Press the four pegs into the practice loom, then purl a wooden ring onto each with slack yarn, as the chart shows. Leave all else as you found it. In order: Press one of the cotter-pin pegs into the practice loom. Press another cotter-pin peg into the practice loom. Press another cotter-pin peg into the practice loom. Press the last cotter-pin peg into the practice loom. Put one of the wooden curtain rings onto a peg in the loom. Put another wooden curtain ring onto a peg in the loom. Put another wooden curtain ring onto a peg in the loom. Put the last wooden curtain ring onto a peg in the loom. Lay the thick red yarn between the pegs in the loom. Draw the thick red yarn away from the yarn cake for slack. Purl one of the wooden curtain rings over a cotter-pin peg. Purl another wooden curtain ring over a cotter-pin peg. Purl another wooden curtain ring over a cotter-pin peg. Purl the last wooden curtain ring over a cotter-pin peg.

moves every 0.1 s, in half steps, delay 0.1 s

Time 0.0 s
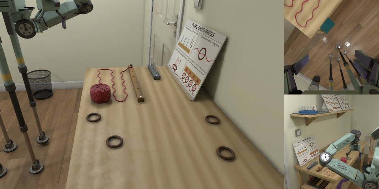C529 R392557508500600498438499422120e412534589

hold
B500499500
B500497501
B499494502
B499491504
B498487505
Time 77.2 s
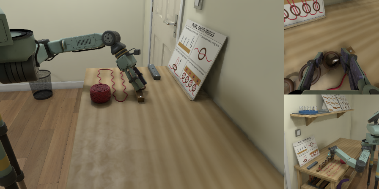C529 R502605464558575467461489408053e379579497

hold
R500500500500500500510
hold
hold
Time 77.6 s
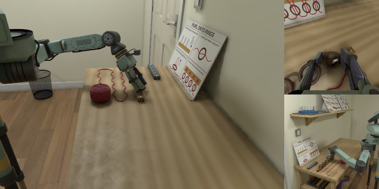C529 R502605464558575467461489408059e379579497

hold
hold
hold
R500476500
R498448502500500500463
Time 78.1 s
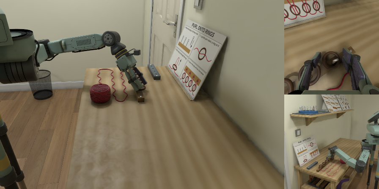C529 R502605464558575467461489408064e379579497

R497422505
R493414515501498504500
R479440538507494516500
R467478562510490527500
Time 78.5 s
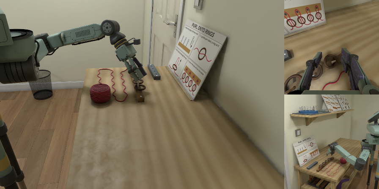C529 R501590466556576468462489408049e381568498

R459500579513488534500
R456508584515488534500
R454508586515488534500
R452508585515488534500
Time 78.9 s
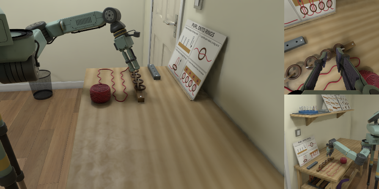C529 R493589482540589480472491404027e380555497

R454508586514486536500
R454508586516486537500
R454508586517486535500
R457508582515488532500
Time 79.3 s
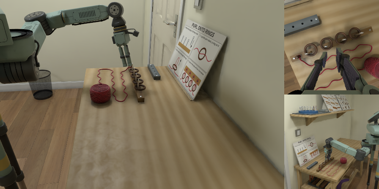C529 R483590500518598492483495402027e384545496

R464506568512490527500
R472504553509486523500
R484504527505458513500
R493502511503426505500
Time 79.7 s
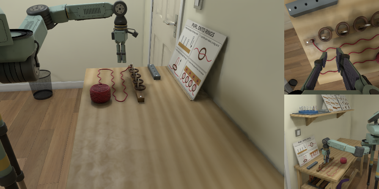C529 R476591512501600499494499400027e387540495

R500500502502404500500
R500500500500396500500
R500500500500390500500
R500500500500388500500e501484494
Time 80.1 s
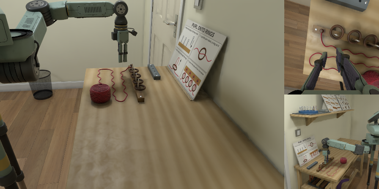C529 R476592513500600500558500419027e387535494

R500500500500390500500e500504502
R500500500500390500500
R500500500500398500500e500500500
R500500500500408500500e501512504
